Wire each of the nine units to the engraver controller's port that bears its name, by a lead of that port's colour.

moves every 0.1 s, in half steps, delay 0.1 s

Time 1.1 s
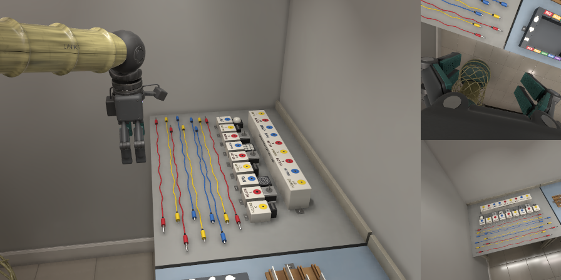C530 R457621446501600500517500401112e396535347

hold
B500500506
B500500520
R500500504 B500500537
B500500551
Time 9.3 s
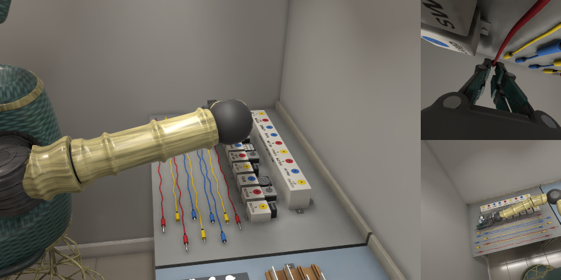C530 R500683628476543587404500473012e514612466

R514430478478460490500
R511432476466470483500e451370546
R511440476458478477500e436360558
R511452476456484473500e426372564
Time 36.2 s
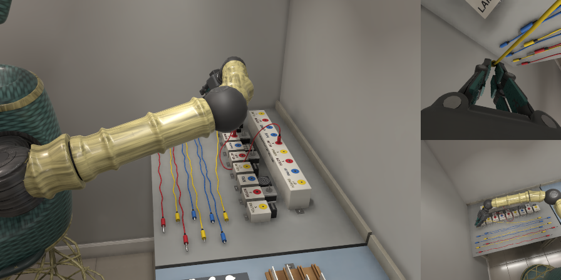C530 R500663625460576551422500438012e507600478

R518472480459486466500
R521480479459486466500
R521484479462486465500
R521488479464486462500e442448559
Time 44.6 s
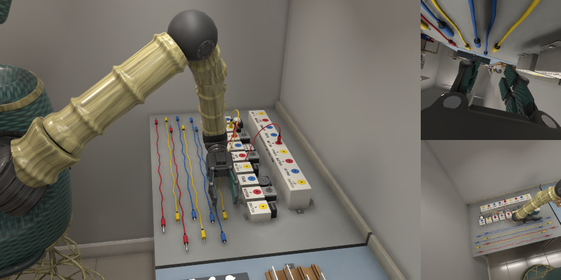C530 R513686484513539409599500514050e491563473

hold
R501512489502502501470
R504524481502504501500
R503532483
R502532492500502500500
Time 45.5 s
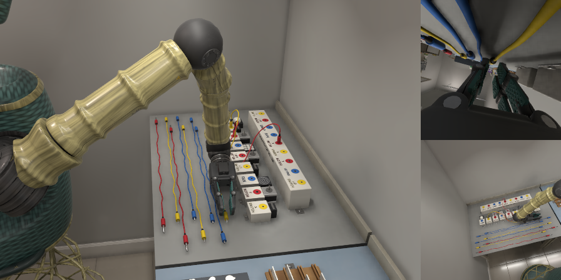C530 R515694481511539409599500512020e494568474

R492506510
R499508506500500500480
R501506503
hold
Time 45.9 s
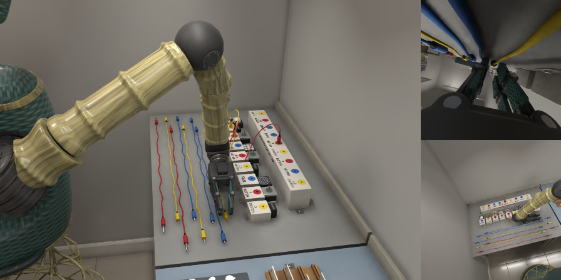C530 R514695482511539409599500512012e495569475

hold
R499502502
R498488503
R501470507502500501500
R506440522511500501500e484454468
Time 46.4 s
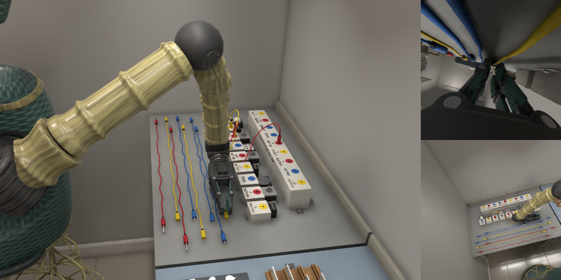C530 R514693483511539409599500512012e494567474

R512416536520502502500e477436446
R518408554535504503500e477430426
R526412569545504505500e484440413
R530418585550508505500e491458417
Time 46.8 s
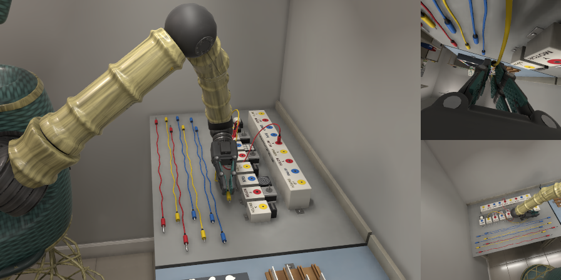C530 R518673495508561421599500510012e490553459

R533426594551512503500e498476430
R534434604549512502500e503490449
R535442611549512502500e508500465
R533450617547512501500e512510482
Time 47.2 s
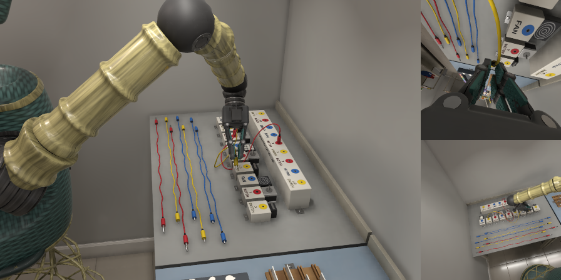C530 R525658517501585448600500502012e490550448

R534458620547512498500e515516494
R535466622545512497500e516520504
R536472625546512496500e517524511
R535480627544512495500e518528517
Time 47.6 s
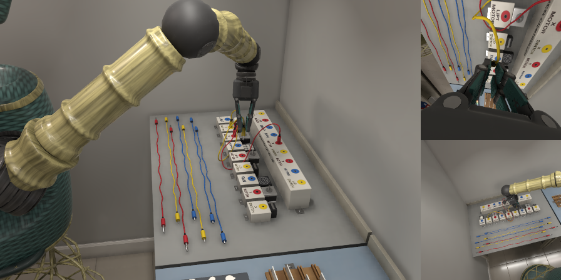C530 R531650540498597475600500494012e493554449

R535486627544512495500e520532522
R535494630545512493500e520536525
R535500630545512493500e518538529
R535508630546512491500e518540533
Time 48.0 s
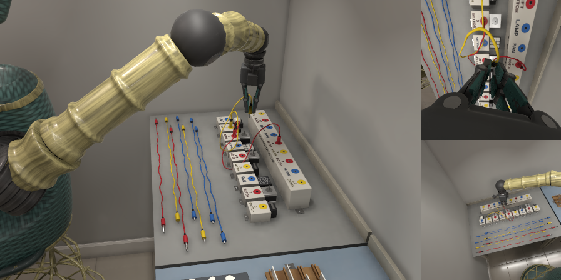C530 R539647567501600506599500485012e497562456

R536516628544514490500
R537524626537514491500
R537534623527512492500
R536546609516510495500
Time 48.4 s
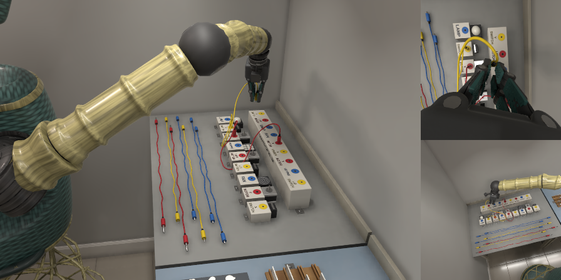C530 R548650598508593535597501475012e499571469

R535554590508508498500e502570583
R526550556504504497500e505558558
R515542527
R505524507
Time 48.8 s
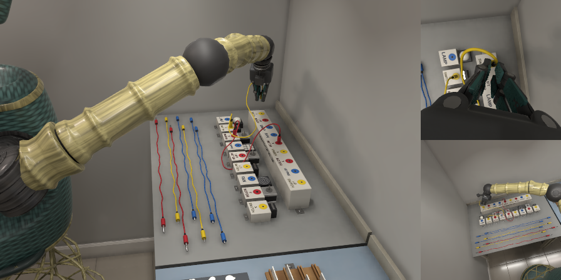C530 R554659611510592538596501472012e499583481

hold
hold
hold
hold
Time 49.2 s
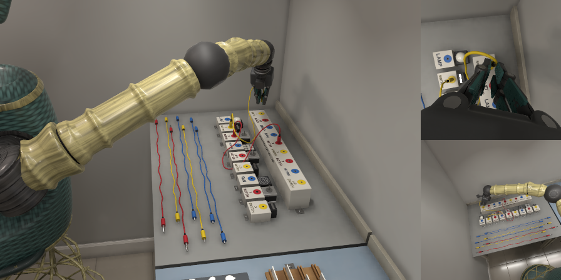C530 R554661611511592538596500472012e499584482

hold
hold
R499510497498500499500
R499522497499500497500
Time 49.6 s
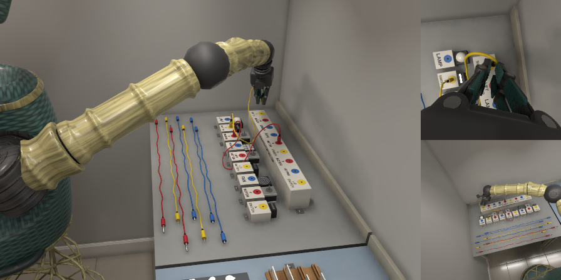C530 R554662611511592538596500472012e499584482

R499534497497500496500
R499536497497500496500
R498532499499500497500
R500522500
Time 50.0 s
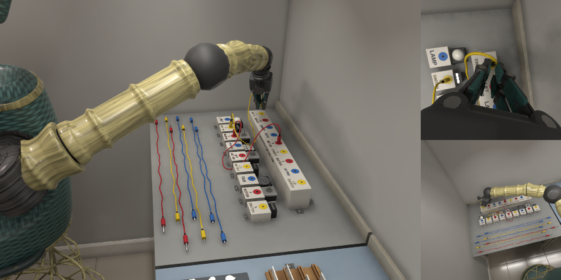C530 R554669611513592537596497472012e499585483

R501518498
R500516500
R498520499
R498524499
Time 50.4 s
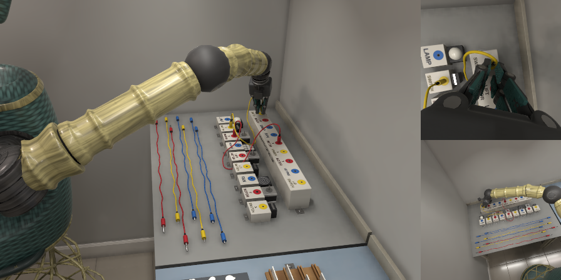C530 R554672611514592537596497472012e500586483

R500530500
R500530500e505520503
R500530500
hold
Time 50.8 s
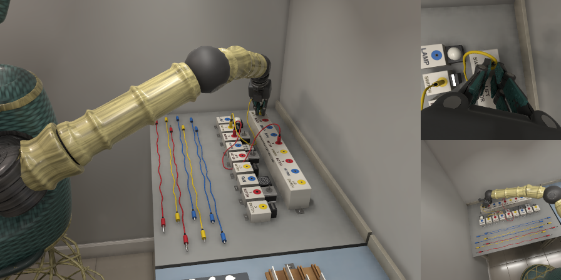C530 R553674610514591539596497472012e501588482

hold
hold
R500510500
R500500500
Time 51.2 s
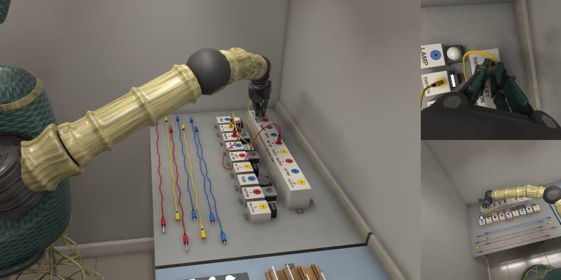C530 R554675610514591538596497472012e501588483

R500498500
hold
hold
R500500500500500500512
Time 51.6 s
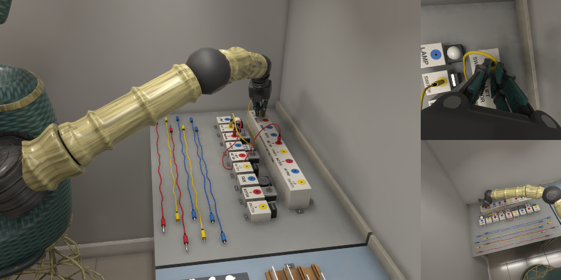C530 R554675611513592537596497472012e500588483

hold
hold
R500498500
R500490500
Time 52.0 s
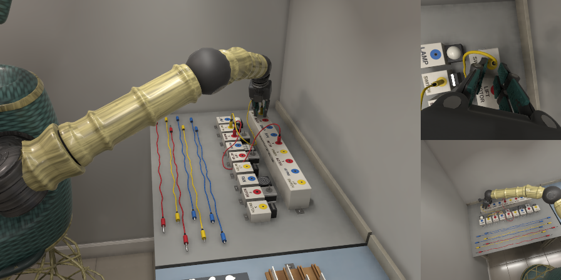C530 R554675610513592537596497472024e500588483

R498476499
R494450499500502500500
R487422499497504501500
R477414501494514503500e473448508
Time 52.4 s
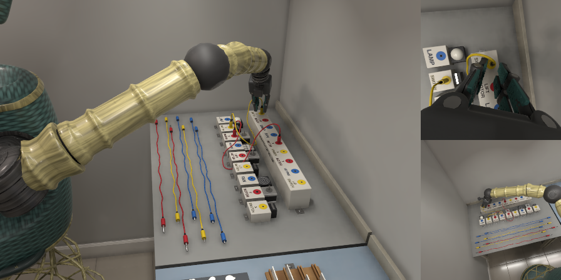C530 R552664610514592536595497470024e498582483

R469432503488530505500e459448528
R465454506482542508500e449460550
R467470507480546512500e451476560
R471478507482548513500e457492561
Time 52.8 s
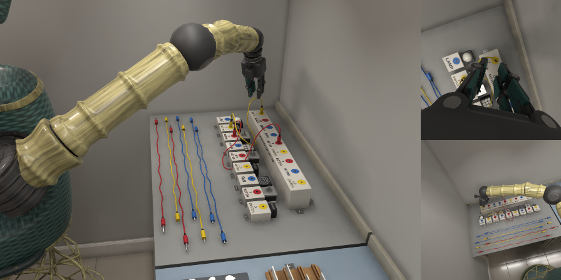C530 R545653611516596521584498445024e488573491

R472482505481548514500e462506559
R471484507481546517500e468520558
R470486509483546518500
R470490509487546520500
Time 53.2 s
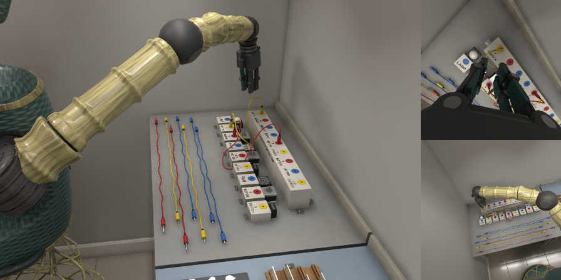C530 R538649612507600502556498417024e481576503

R471490507488546521500
R472492505490546522500
R471494507491546520500
R470496504493546521500
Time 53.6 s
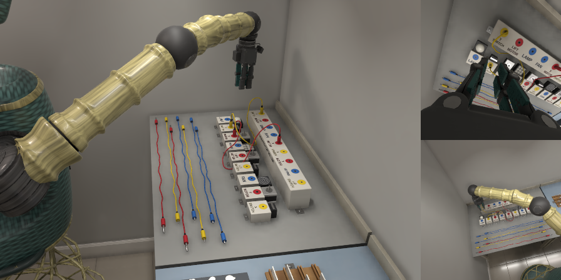C530 R533647613492600496528498404024e479583511

R469498503496544523500
R471498502498546524500
R470500501500546525500e522508480
R469502503503546524500
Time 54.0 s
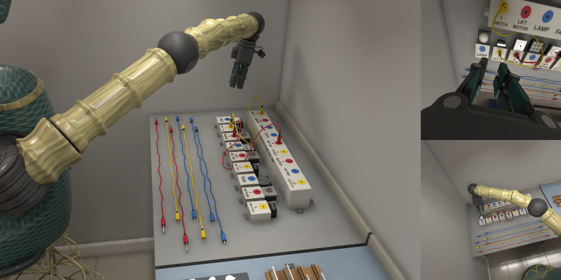C530 R525647614472596501490498401024e481586510

R470504501505546524500
R468504500508546523500
R466506499511546522500
R467510498511546522500
